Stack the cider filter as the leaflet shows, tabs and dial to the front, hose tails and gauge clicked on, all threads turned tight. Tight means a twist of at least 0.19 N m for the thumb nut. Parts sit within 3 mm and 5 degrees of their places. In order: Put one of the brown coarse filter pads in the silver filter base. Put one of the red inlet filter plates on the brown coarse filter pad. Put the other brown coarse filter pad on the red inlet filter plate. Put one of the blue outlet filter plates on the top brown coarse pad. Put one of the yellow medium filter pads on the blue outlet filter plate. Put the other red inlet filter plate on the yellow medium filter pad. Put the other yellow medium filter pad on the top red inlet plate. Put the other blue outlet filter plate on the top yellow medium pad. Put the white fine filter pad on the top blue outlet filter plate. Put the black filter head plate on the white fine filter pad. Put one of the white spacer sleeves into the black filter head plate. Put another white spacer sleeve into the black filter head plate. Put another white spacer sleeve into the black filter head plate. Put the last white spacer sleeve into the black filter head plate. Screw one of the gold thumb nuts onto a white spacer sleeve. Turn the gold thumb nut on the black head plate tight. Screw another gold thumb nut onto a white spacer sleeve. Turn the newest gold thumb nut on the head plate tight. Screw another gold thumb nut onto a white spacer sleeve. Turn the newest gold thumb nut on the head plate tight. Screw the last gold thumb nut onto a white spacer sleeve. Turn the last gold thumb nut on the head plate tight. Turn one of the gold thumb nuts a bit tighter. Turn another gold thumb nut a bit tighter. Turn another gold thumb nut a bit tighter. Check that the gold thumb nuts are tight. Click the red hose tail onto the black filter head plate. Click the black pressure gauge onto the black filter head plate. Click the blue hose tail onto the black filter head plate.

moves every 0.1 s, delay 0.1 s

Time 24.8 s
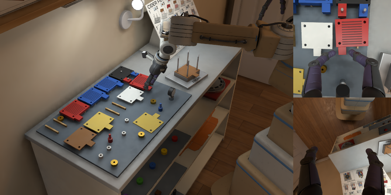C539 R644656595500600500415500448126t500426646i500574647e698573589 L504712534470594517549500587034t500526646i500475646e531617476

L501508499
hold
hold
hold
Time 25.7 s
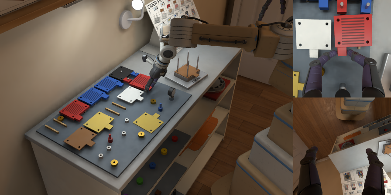C539 R644656595500600500415500448126t500426646i500574647e698573589 L504715534470594517550500587026t500521646i500478646e531619476

Lt500495500i500504500
Lt500494497i500509497
Lt500479490i500530485
Lt500467480i500546469
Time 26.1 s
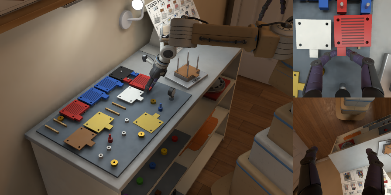C539 R644656595500600500415500448126t500426646i500574647e698573589 L504715534470594517550500587020t500517646i500480647e531619476

Lt500464477i500550463
Li500549464
hold
hold
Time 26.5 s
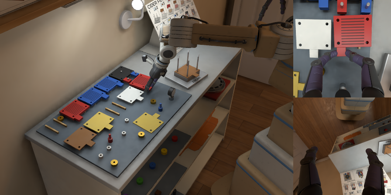C539 R644656595500600500415500448126t500426646i500574647e698573589 L504715534470594517550500587017t500515645i500482645e531619476

hold
L502498500
hold
L502498500
L502498500
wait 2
L502492499
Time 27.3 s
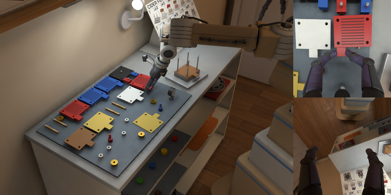C539 R644656595500600500415500448126t500426646i500574647e698573589 L504715534470594517550500587017t500515645i500482645e531619477

L502486499
L501478499
L502469500
L506460499
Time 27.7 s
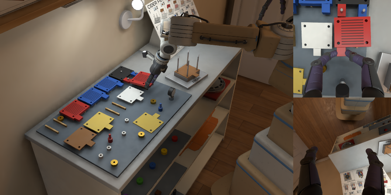C539 R644656595500600500415500448126t500426646i500574647e698573589 L504709534470594517550500587017t500515645i500482645e531617475

L511455496
L523462492501505502500
L535471488502511504500
L542479487502514504500
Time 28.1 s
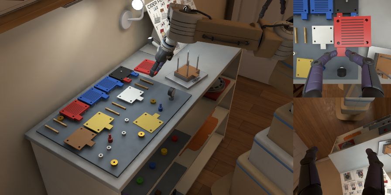C539 R644656595500600500415500448126t500426646i500574647e698573589 L511692532469593521554500584016t500515645i500482645e531610469

L547482488502514504500
L549486498502510503500e502489506
L549490509501506501500e504484528
L544494518e508480544
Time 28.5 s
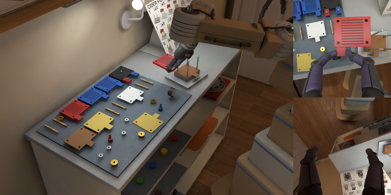C539 R644656595500600500415500448126t500426646i500574647e698573589 L531686530468590529568500574016t500515645i500482645e531606464

L537496520e511480545
L525497515e510487533
L516498508
L508498503
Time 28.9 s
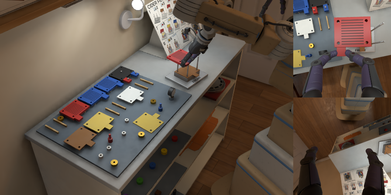C539 R644656595500600500415500448126t500426646i500574647e698573589 L544685537468590529568501573016t500515645i500482645e535599481

hold
hold
hold
L504499503
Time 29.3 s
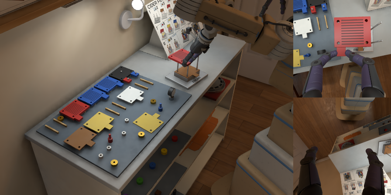C539 R644656595500600500415500448126t500426646i500574647e698573589 L545685538469590529569500573016t500515645i500482645e536598483

L507499507
L512500513
L516500518500499500500e512494527
L517500520t500466479i500550463e516490529
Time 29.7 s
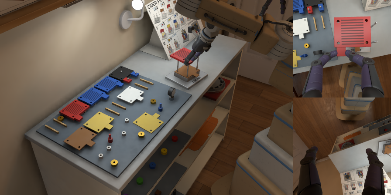C539 R644656595500600500415500448126t500426646i500574647e698573589 L548685542469591529568500573016t500515645i500482645e537598487

L516500519e514492524
L512501514
L508503508
L504504503
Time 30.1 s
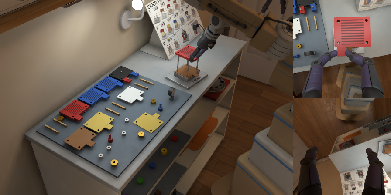C539 R644656595500600500415500448126t500426646i500574647e698573589 L554687550469591528568500573016t500515645i500482645e543595498

L502504500
L501502499
hold
hold
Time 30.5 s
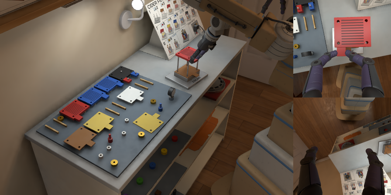C539 R644656595500600500415500448126t500426646i500574647e698573589 L554689550469591529568500573016t500515645i500482645e544596500

L501498499
L501499499
L501502499
L501505499
L502510499
L502516499
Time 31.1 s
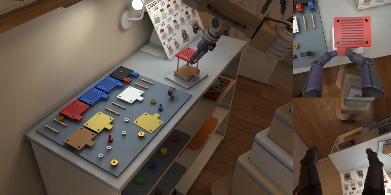C539 R644656595500600500415500448126t500426646i500574647e698573589 L554690550469591529568500573016t500515645i500482645e543597500

L501522499
L500527499
L501528499
L501525499
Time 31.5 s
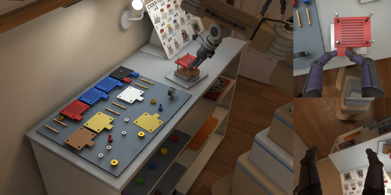C539 R644656595500600500415500448126t500426646i500574647e698573589 L554700550469591528568500573016t500515645i500482645e543605503

L501518499501500500500
L501510499t500473486i500541475
L502504499t500490496i500516494
Lt500501500i500499500
